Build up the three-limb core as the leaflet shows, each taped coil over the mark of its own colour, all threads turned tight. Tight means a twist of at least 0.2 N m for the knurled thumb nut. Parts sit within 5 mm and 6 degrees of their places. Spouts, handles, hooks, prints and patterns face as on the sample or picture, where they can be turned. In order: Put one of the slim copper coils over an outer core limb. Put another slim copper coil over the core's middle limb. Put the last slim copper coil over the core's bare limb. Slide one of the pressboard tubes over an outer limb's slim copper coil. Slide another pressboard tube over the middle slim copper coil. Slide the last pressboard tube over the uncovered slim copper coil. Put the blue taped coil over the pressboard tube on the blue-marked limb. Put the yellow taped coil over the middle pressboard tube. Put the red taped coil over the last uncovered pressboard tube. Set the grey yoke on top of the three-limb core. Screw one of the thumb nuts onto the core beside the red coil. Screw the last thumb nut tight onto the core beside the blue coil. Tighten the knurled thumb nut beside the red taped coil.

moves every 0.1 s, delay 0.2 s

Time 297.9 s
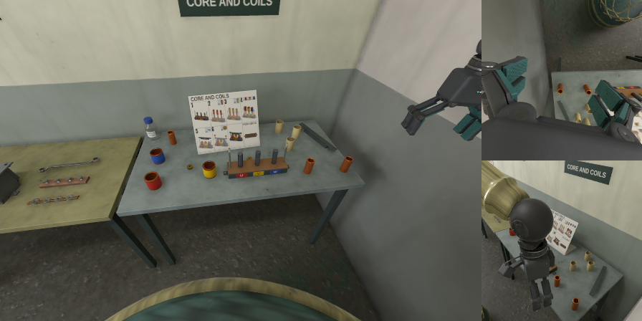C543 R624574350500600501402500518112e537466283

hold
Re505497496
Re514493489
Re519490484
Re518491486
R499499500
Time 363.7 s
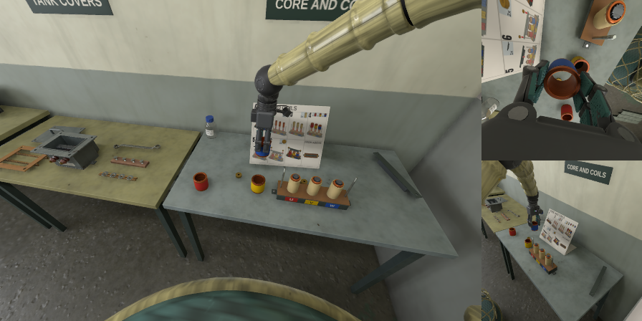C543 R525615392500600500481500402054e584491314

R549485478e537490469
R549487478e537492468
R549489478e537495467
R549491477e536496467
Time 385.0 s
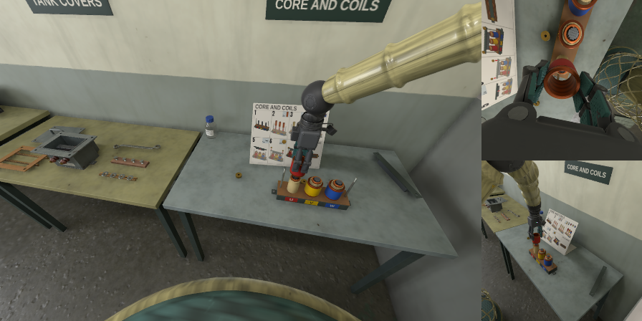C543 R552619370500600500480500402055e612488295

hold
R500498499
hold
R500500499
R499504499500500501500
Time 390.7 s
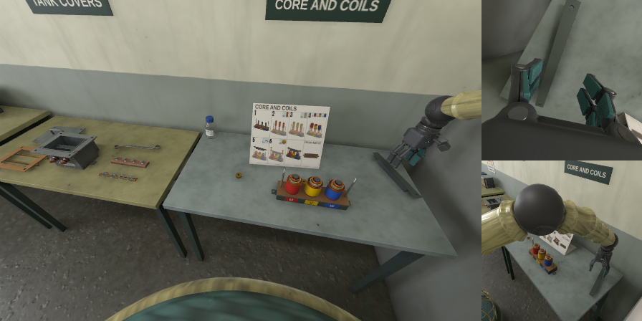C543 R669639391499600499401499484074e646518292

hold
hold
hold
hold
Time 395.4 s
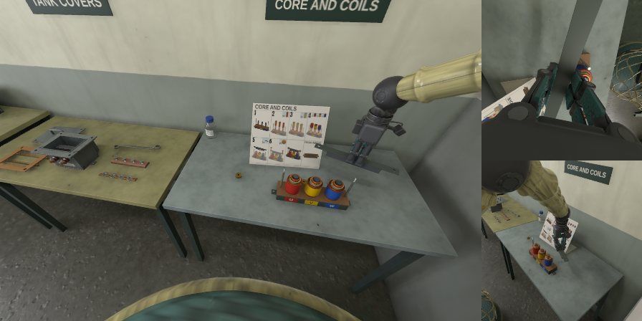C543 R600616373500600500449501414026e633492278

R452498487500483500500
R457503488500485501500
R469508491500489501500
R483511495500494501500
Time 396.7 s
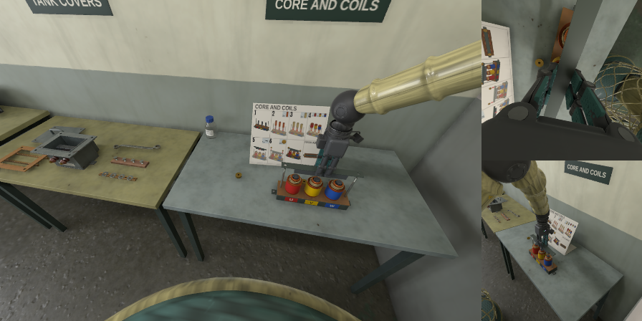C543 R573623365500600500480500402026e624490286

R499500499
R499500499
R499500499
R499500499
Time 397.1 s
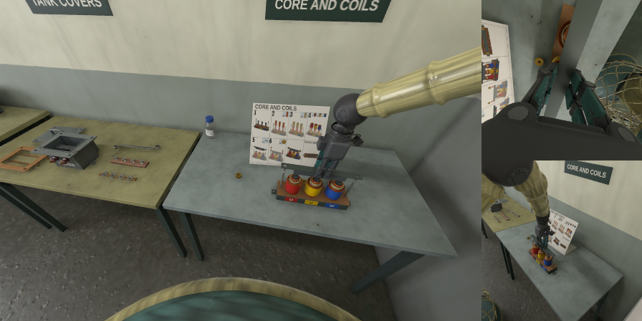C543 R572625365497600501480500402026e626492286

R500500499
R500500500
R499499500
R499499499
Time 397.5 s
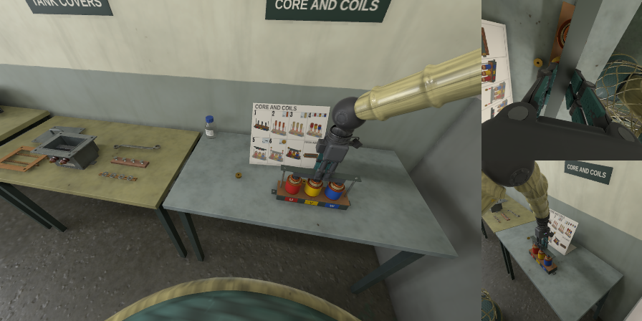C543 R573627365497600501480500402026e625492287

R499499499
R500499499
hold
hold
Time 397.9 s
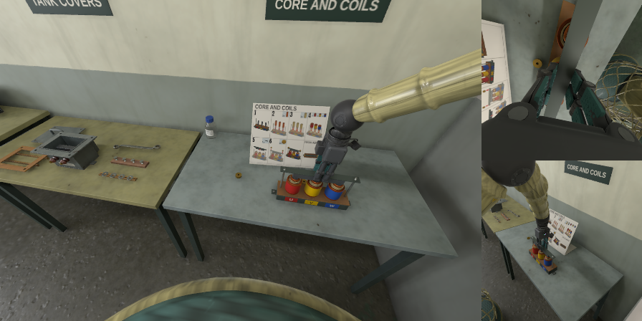C543 R572629365498600501480500402026e625493289

hold
R500495500500500500500
hold
hold
R499495499
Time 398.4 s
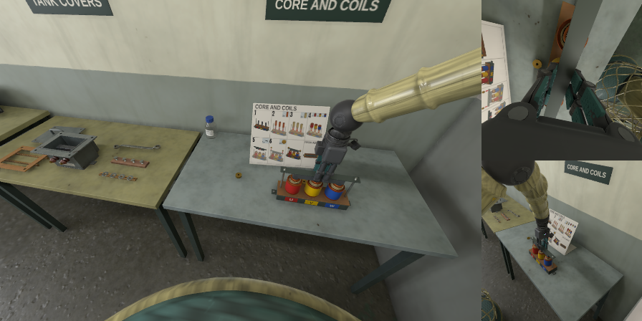C543 R573629365499600500480500402026e624492289

R499499499500500500524
hold
hold
hold
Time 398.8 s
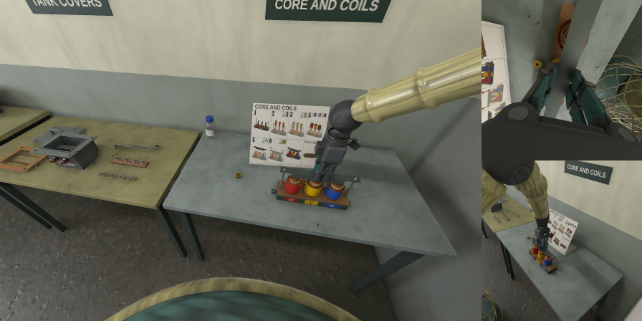C543 R572629365499600500480500402027e624492290

hold
R499494500500500501500
R499486500
R491478503
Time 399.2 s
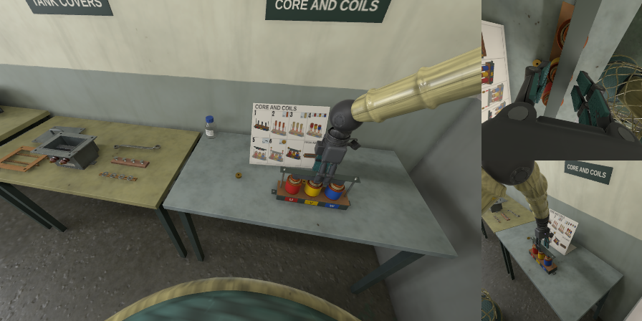C543 R573629365499600500480500402050e624492290

R479474508
R466478513
R456484517e473494518
R452491518e469497525
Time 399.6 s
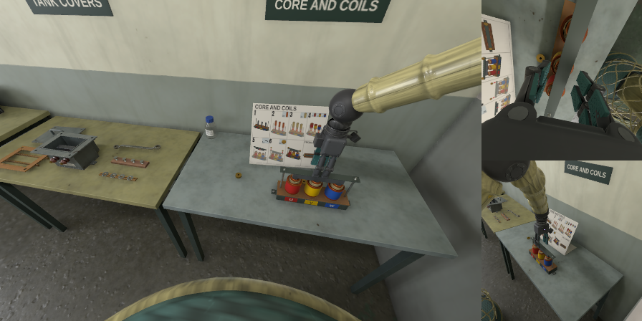C543 R568621367498600500480500402050e622490287

R451496519e466499527
R450501519e463501528
R450504519500500500500e462504529
R451507519e462507528
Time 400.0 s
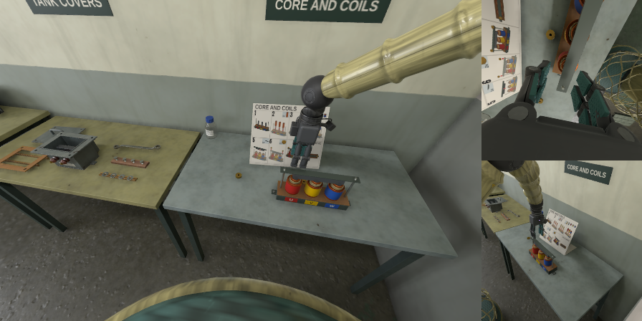C543 R549616375498600500480500402050e609488297

R452511519501500500500e462509528
R453515518501500500500e462512528
R454518518e461514528
R456523517500500500500e462517528
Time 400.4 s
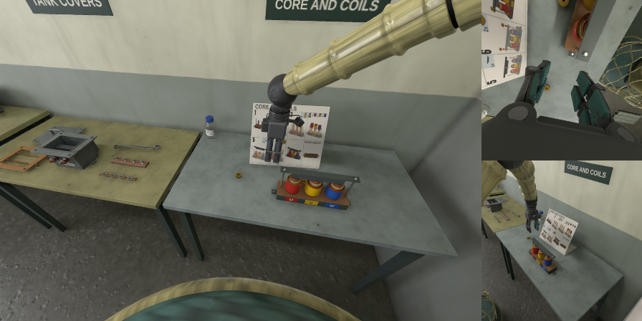C543 R528619383499600500480500402050e592490310

R458527516e463520528
R463533514e465523526
R469538512501500500500e468526525
R478538509e476524521
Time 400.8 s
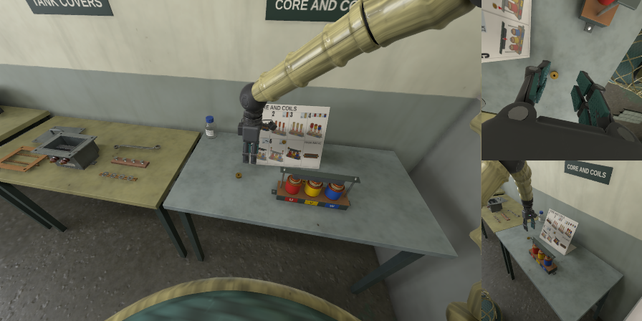C543 R508628391500600499480499402050e575498322

R488534505e483520516
R496525502e491514510
R499516501
R500507501
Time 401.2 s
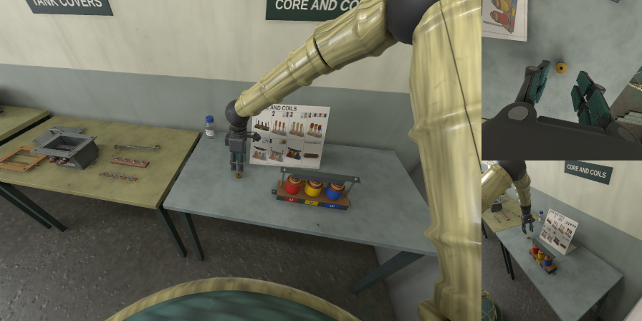C543 R498644394500600500480500402050e564508331

R500503500
hold
hold
hold
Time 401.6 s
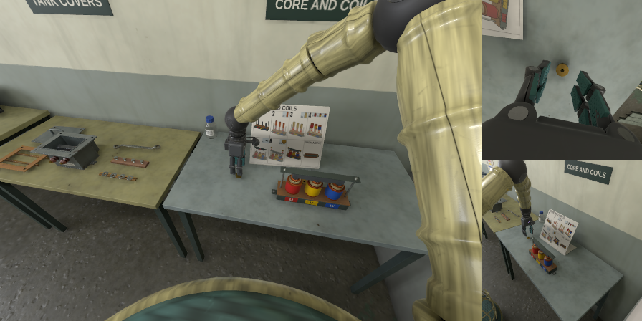C543 R498648395500600500480500402050e562510333

hold
hold
R501500500
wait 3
R500507499
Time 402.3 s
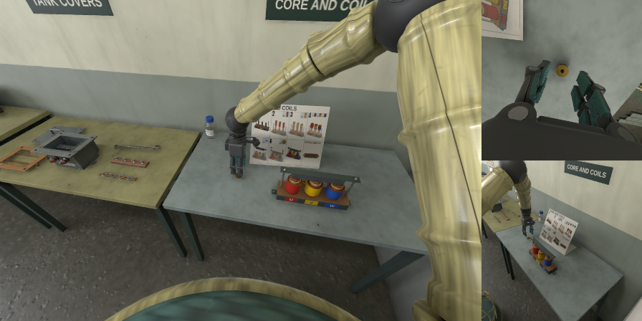C543 R498648395500600500480500402050e563510333

R500515499
R499520499
R499520500
R500516500
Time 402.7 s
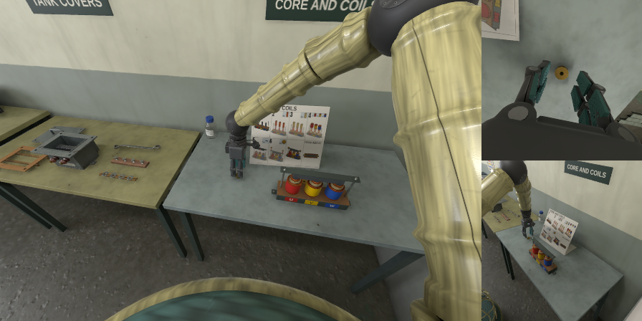C543 R498653395500600500480500402050e562512334

R500512500
hold
R500501500
hold
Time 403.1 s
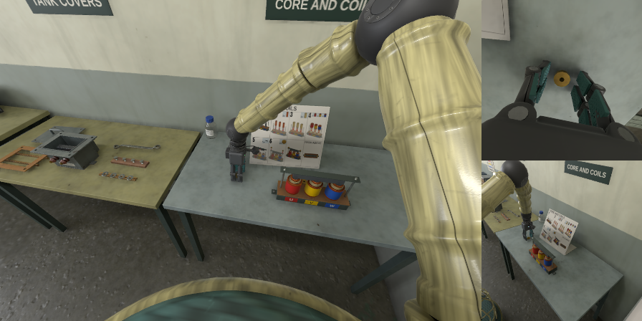C543 R498659395500600500480500402050e560516336

hold
R500500500500500500472
hold
hold
hold
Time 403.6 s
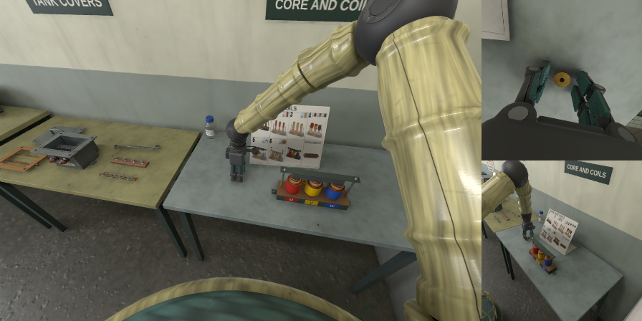C543 R498659395500600500480500402047e560516337

R499498500
R499491500500500500494
R500481499
R504468498
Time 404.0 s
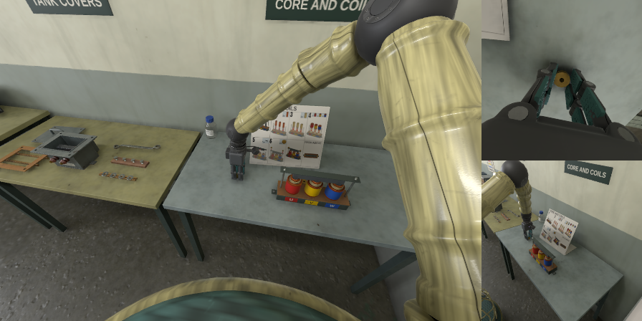C543 R498659395500600500480500402026e559516337

R508460496e518478485
R513456493e524475481
R520456490
R526459486
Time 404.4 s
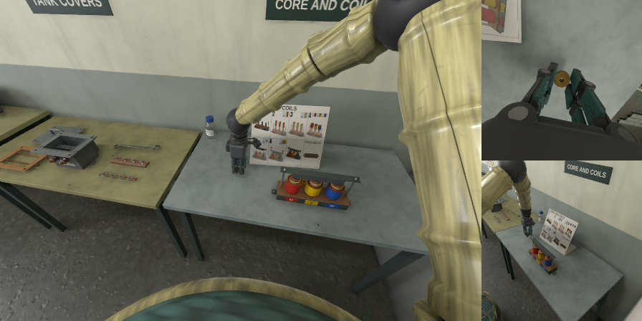C543 R500645393500600501480501402025e566506329

R531463483
R536469481
R539474480
R542478479e537484472
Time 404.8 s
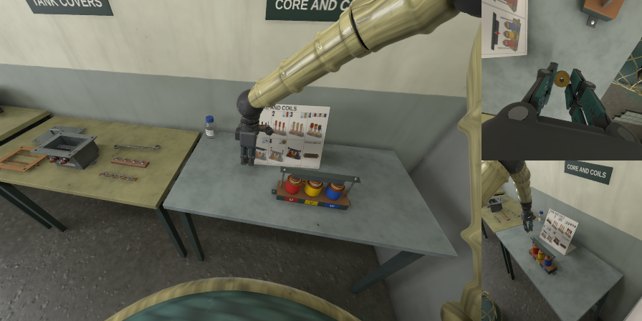C543 R512628387499600501480501402025e579494317

R543482478e537487472
R541488479e534489474
R537493480e528492477
R528499485e520496484
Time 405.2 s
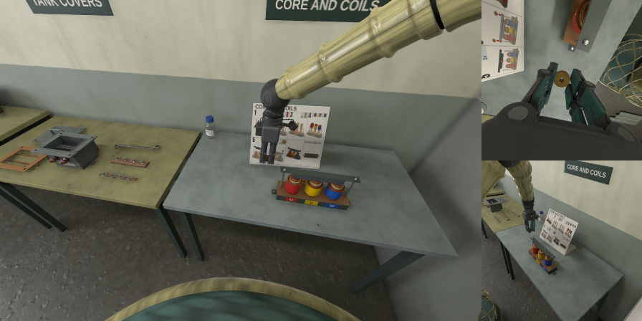C543 R530619378499600501480500402025e595487305

R519503490e512499492
R509506496e504501499
R502506499e500502502
Re498502503
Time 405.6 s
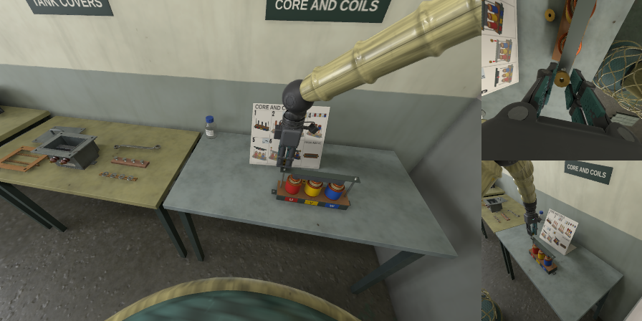C543 R540619372499600500480500402025e601486300

R500501500
hold
hold
hold
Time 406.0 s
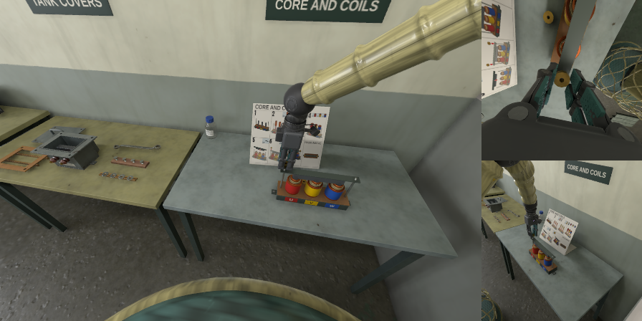C543 R541620372500600500480500402025e601487301

R499501499
R499503498
R499504499
R499503500
R500503500
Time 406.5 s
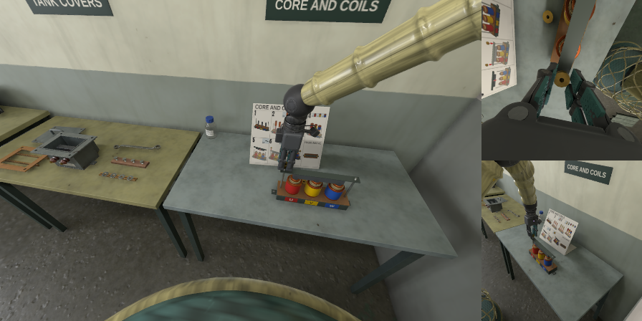C543 R541621372500600500480500402025e601487301

R500504500
R500504500
R500503500
R500502500
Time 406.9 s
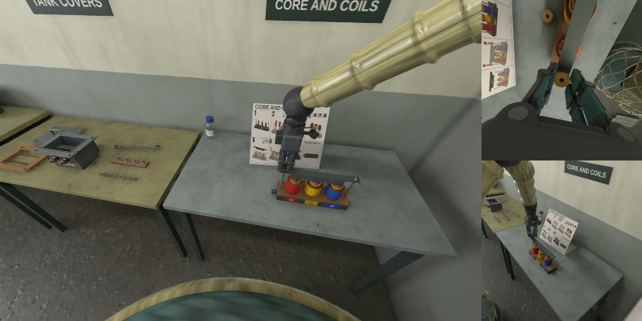C543 R541623372500600500480500402025e600487302

R500499500
hold
hold
hold
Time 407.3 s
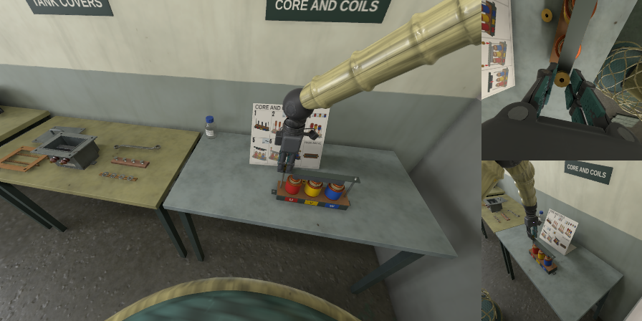C543 R541624371500600500480500402025e600488302

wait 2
R500500500
hold
R500501500500503500500
R500502500500516500500
R500502500500529499500
R500502500500535499500
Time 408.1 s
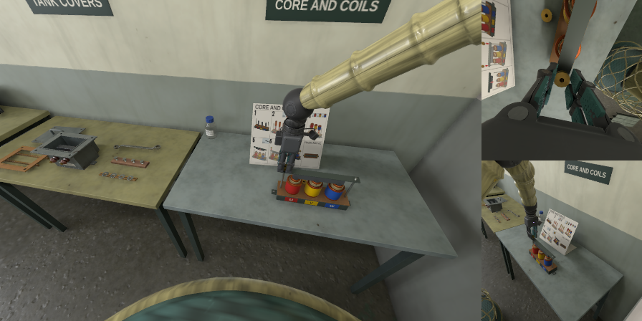C543 R540624372499600500479500402025e600488303

R500502499500537499500
R500502499500537499500
R500502498500536499500
R500501498500536500500
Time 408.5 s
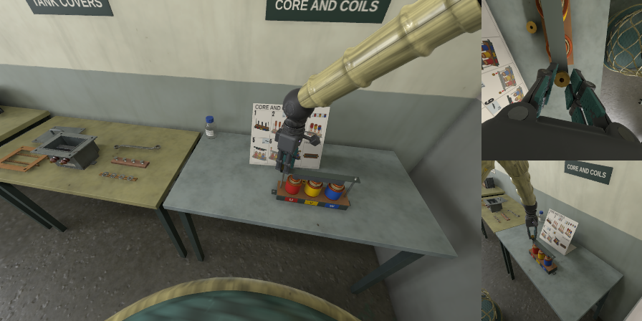C543 R541624372499600500436500423025e589482301

R499502498499536500500
R499502498499536499500
R499501498499537500500
R499501498500537500500
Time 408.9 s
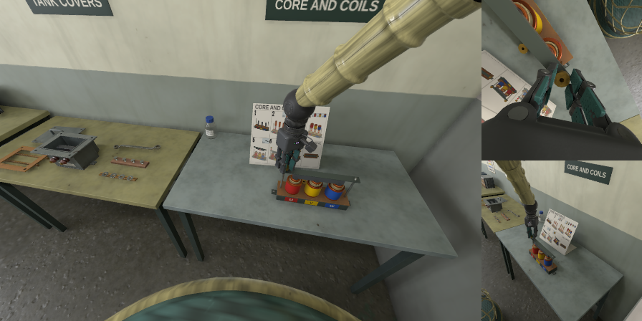C543 R541623372499600501406499466025e576477299

R499502498500536500500
R498502498499536500500
R498501498499536500500
R498501498499536500500
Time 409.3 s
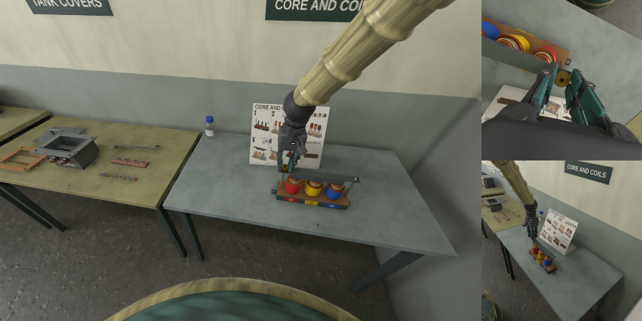C543 R541623372499600501402499518025e562474297

R498502499499537499500
R498502499500537500500
R497501499500537500500
R498501499499536499500
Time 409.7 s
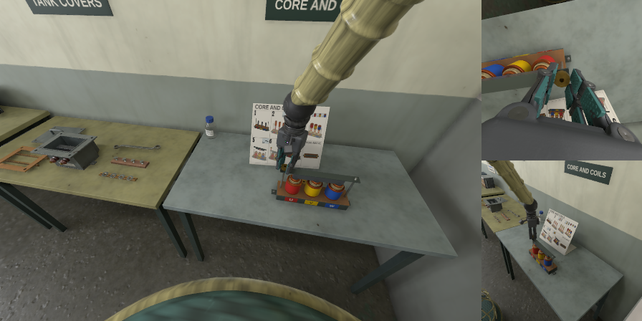C543 R541623372500600501425499566025e549473296

R498502499500536500500
R498501500500536500500e479503499
R497501500499536500500e489503500
R498501500500536500500e496502501
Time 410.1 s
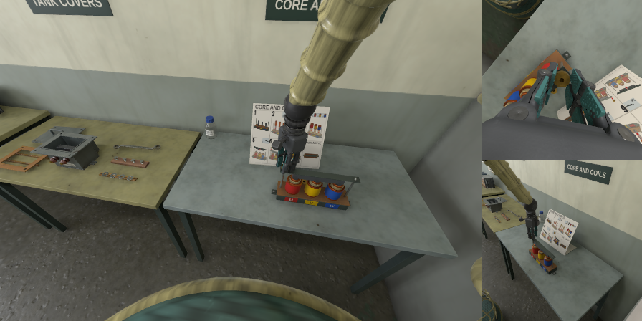C543 R541623372500600502469499595025e535473294

R498501500500537500500e498501502
R498501500500531500500e500501502
R499501501500517500500e501501502
hold
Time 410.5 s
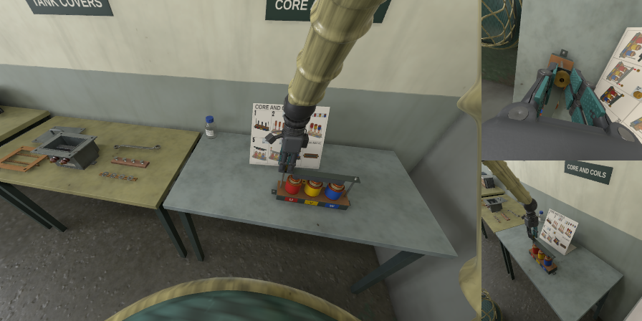C543 R542623372501600501528499596025e532474294

R499501501
hold
hold
R500499500e503499500
R500498499e506498499
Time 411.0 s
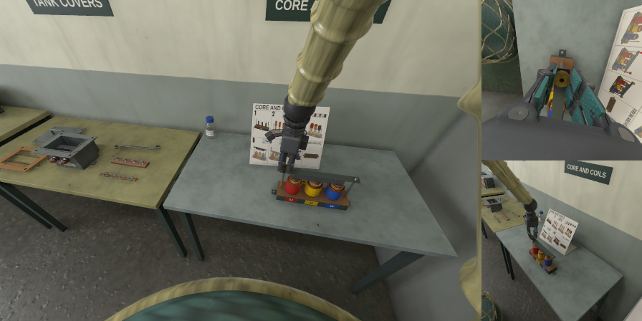C543 R542623372501600501536499593025e533474294

Re505499499
hold
hold
hold
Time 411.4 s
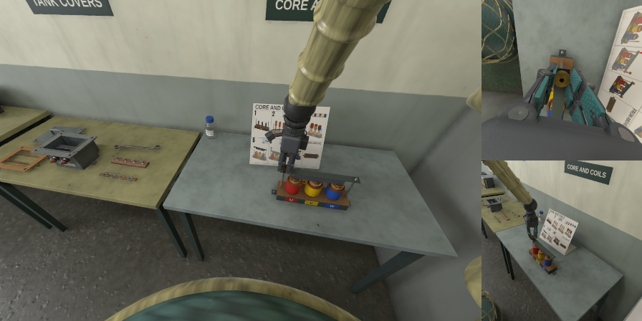C543 R542623372501600501536499593025e534473294

R500498500499478500512
R500499500499456500500
R500499500499448500500e545498505
R499500501500447500500
R498501501500447500500
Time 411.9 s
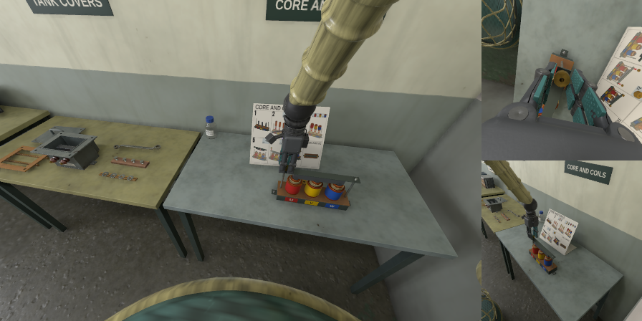C543 R542623372501600501506499600038e541473295

R499501500499447500500
R499499500499447500500e547507506
R499499501499448500500
R499500501499448500500
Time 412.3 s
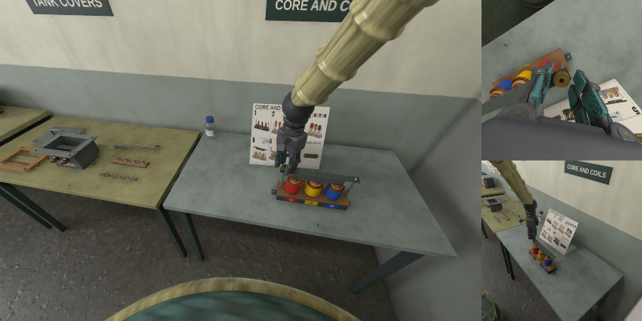C543 R541624372501600501432500574038e560473297

R499500500499448500500e546514506
R499500499500448500500
R500500499500447500500
R499499499499447500500e544520507
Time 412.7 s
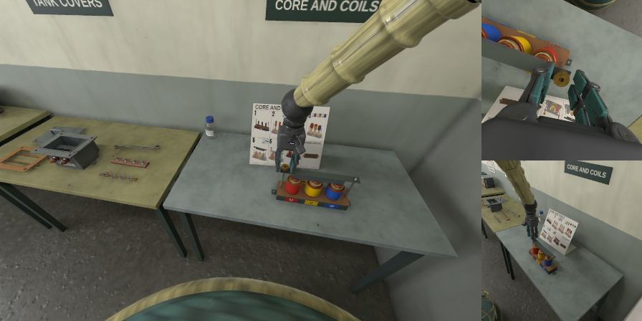C543 R541623372501600500400501495038e584480300

R499499500499448500500
R500500500499448500500
R500500498499448500500e537525506
R499500499500447500500
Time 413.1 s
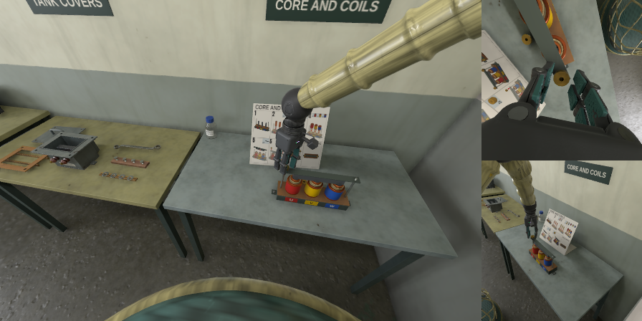C543 R541623372501600501427501432038e598486302

R500500499500447500500
R500500499499448500500e530525506
R500500499499448500500
R501500500499447500500e525525505
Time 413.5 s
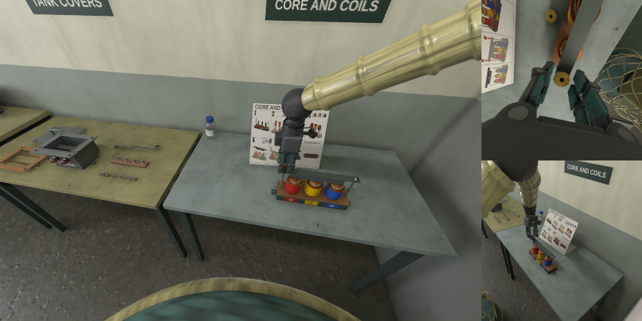C543 R540623371501600501497501400038e612496304

R500500500499447500500
R500500500500448500500e520524503
R501500500500447500500
R501500500499447500500e517522503
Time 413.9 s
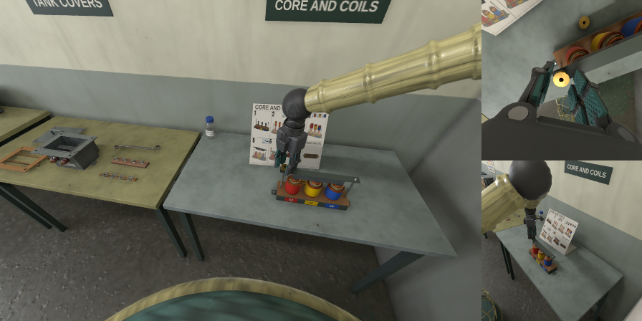C543 R541624371501600500569499428038e623507307

R501499500499448499500
R500500500500447499500e514520504
R500500500499447500500
R501501501499447500500e512520503
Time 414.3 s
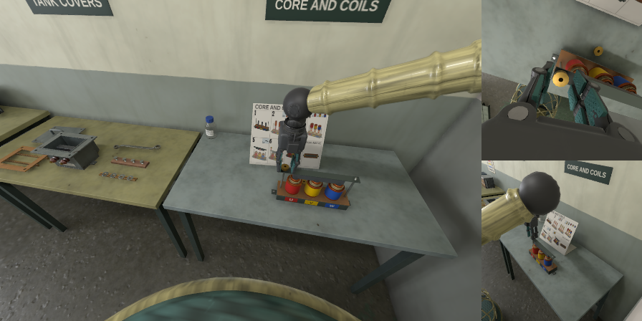C543 R541623371501600501600499498038e630516308

R500500501499451500500
R500499500500469500500
R499499500500489500500
hold
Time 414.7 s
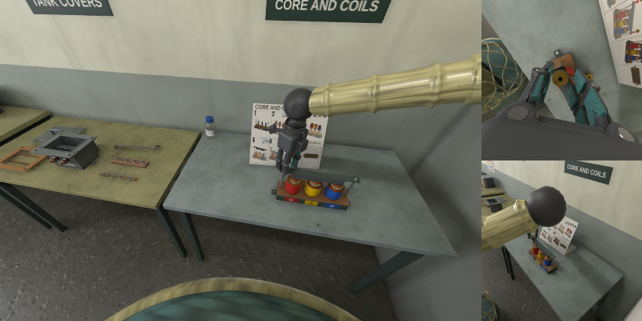C543 R541623371501600500569499572038e635524309

hold
hold
R500500500
R500500500500512500480e499499500
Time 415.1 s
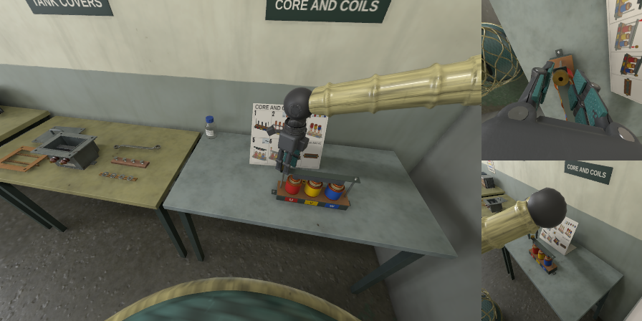C543 R541623371501600501566499575038e635525309

R499500499500533500500
R499500499501549500500e491485498
R500500501501554500500
R501500500501554500500e489481496
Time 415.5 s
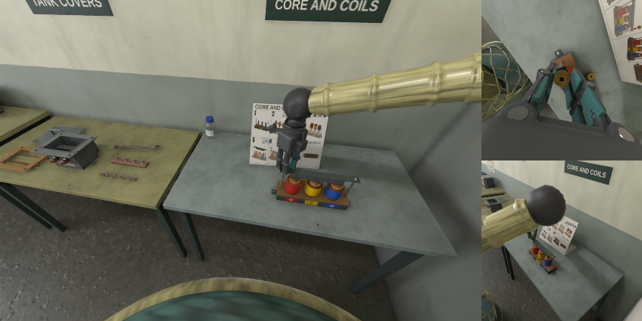C543 R541623371501600500586499550025e634523309

R501500500501554500500
R500500500501555500500e485478496
R500500500500555500490
R500500500500554500500e482478497
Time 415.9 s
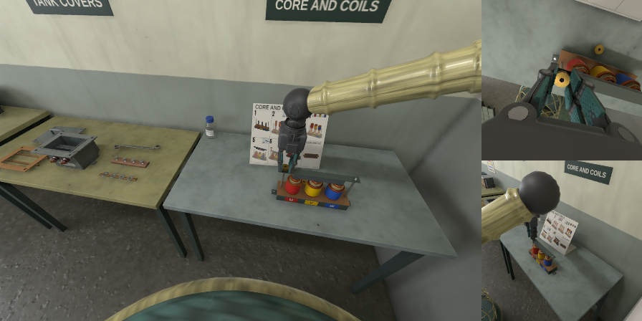C543 R541623371500600501596500473024e630515308

R500500500501554499500
R499500500501554499500e477476496
R499500500501554500500
R499500500501554500500
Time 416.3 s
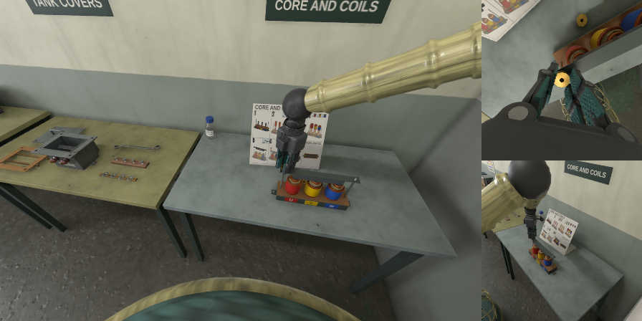C543 R541624371501600500547500412023e621506307

R499500500501554500500e470474495
R499500501501554499500
R499501501501554499500e465475495
R499501501501554499500
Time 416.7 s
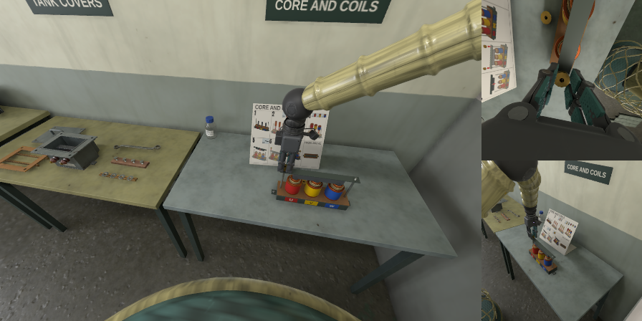C543 R541624372501600500468500405023e611495304

R499501501501554499500
R499501501501553499500
R499501501501554499500e455479493
R500501501501554499500
